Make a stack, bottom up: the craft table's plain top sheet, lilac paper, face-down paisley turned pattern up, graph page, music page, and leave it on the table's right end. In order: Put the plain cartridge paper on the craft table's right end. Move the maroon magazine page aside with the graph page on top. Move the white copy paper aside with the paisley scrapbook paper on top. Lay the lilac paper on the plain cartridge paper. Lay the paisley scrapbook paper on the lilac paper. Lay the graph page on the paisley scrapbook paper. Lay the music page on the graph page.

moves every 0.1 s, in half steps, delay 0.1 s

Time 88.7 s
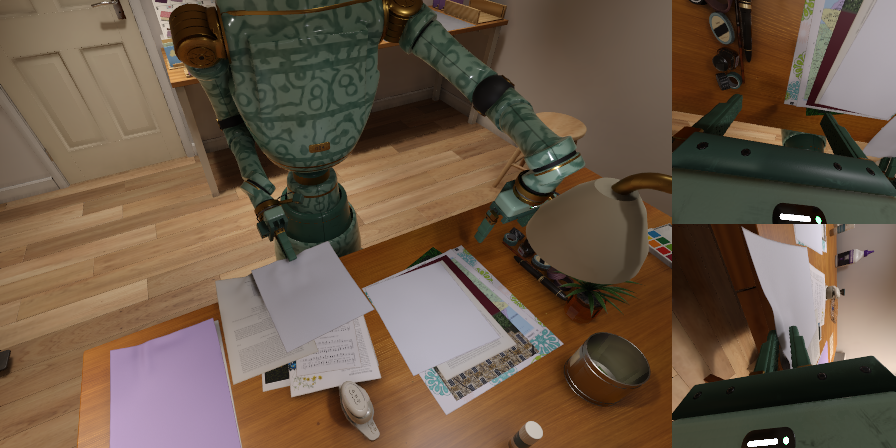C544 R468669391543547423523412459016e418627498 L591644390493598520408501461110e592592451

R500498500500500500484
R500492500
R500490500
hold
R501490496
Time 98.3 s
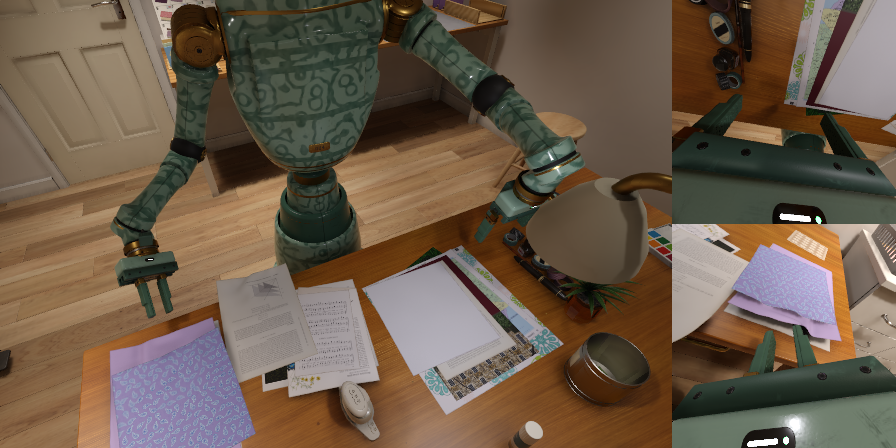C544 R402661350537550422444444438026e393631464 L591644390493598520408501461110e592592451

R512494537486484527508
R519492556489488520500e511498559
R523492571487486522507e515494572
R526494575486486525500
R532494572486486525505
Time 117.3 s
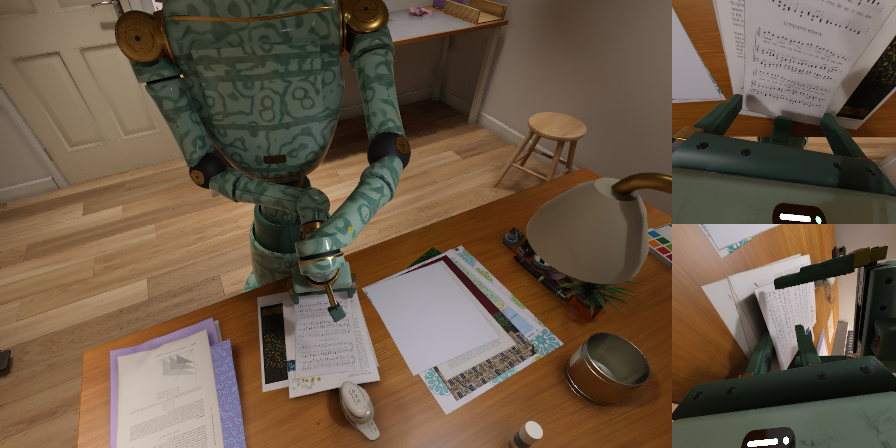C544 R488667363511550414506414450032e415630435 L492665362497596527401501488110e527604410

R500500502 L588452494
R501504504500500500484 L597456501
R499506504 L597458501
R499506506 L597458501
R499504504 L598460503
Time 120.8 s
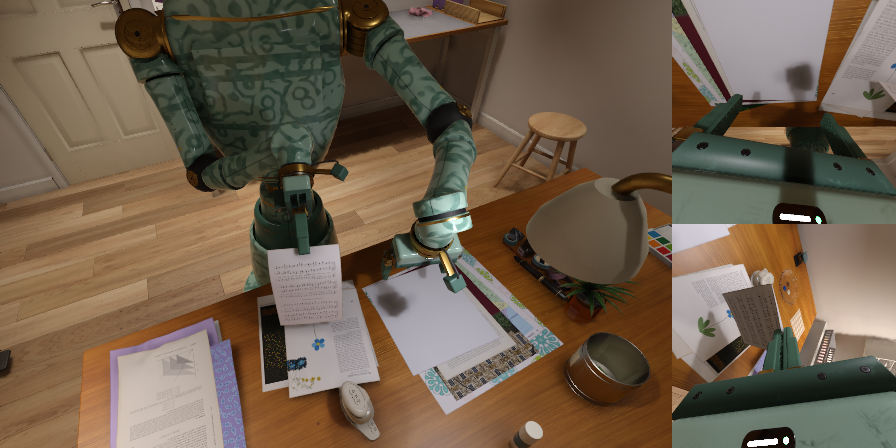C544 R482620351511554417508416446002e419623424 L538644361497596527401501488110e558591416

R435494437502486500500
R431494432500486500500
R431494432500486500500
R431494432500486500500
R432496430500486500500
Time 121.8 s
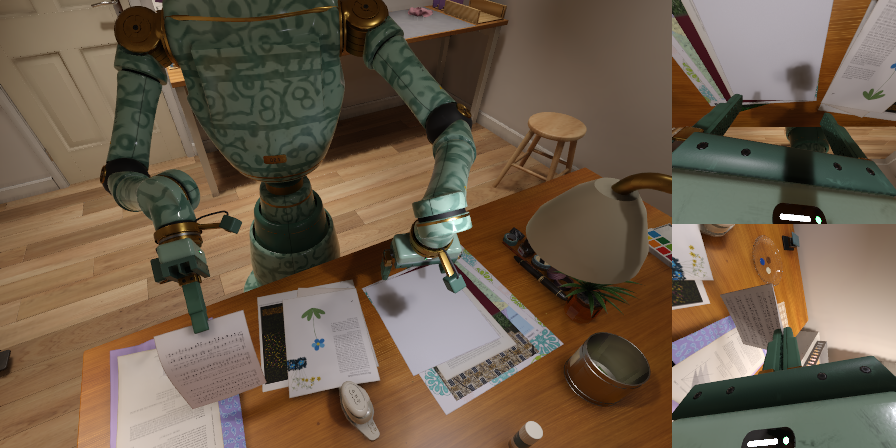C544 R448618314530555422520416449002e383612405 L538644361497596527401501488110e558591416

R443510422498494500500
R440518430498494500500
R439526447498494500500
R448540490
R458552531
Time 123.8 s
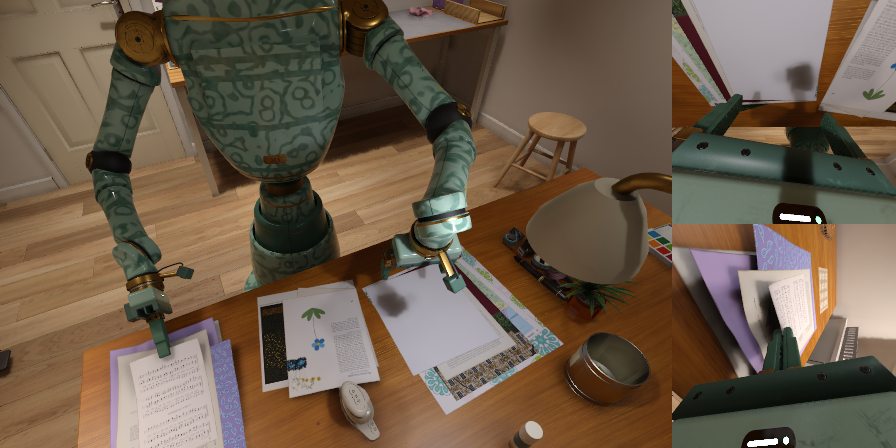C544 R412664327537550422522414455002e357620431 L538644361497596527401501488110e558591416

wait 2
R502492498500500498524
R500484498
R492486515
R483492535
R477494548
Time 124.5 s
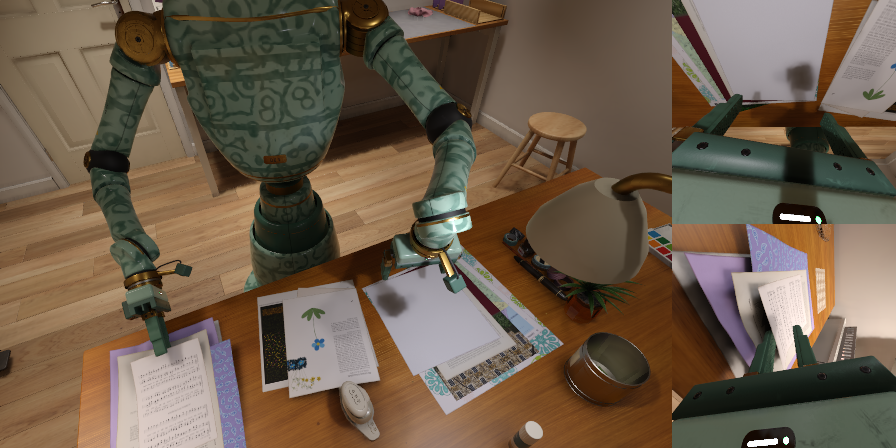C544 R412662328537550422521413455026e355619432 L538644361497596527401501488110e558591416

R474490555500500500508
R472478563e465492560
R468464568500500500511e458484565
R465452574e450470567
R463448575500500500505e447460565
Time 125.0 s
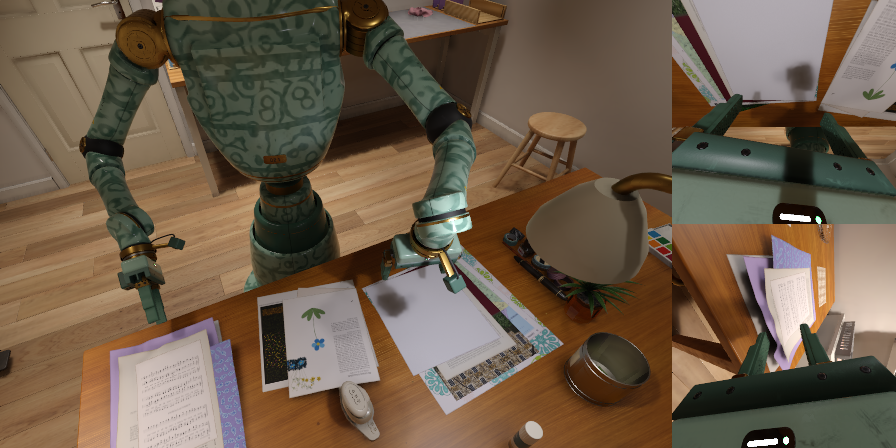C544 R404657345537550422521414454045e345617447 L538644361497596527401501488110e558591416

R469456562e456460554
R479468544e470470539
R489482522e485484521
R497494507e495496507
hold
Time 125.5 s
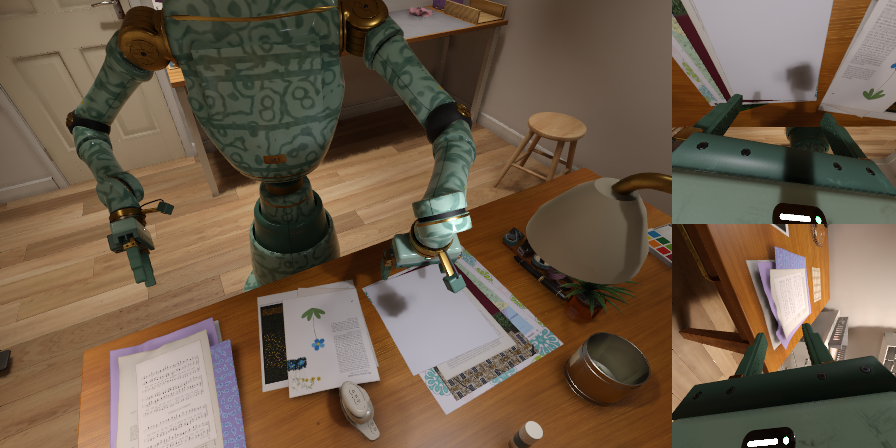C544 R397647359537551422522414454050e335608460 L538644361497596527401501488110e558591416

R500500500
hold
hold
hold
hold
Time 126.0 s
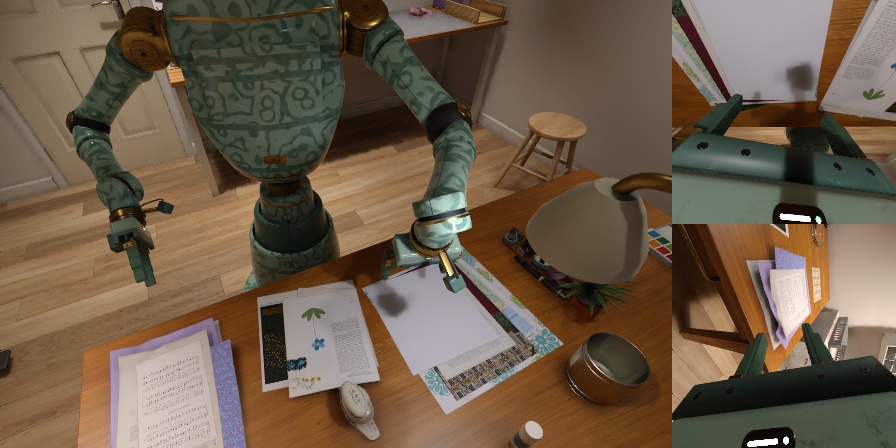C544 R397647359537550422522414454050e335608460 L538644361497596527401501488110e558592416

hold
hold
hold
hold
hold
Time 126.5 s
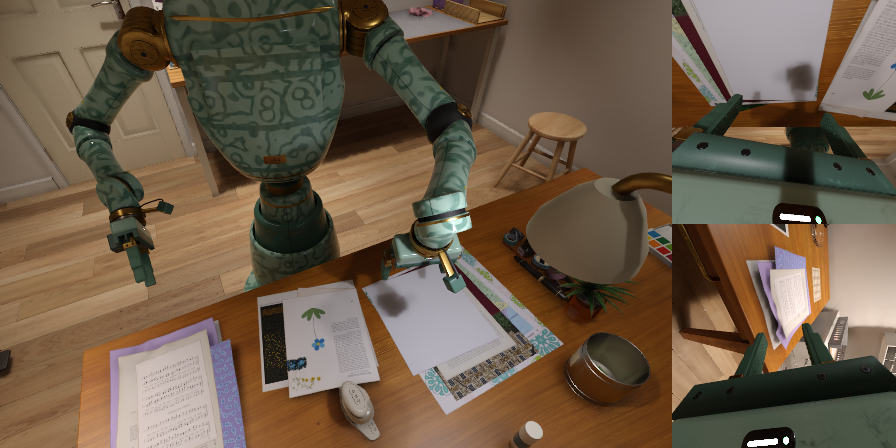C544 R397647359537550422522414454050e335608460 L538644361497596527401501488110e558592416

done
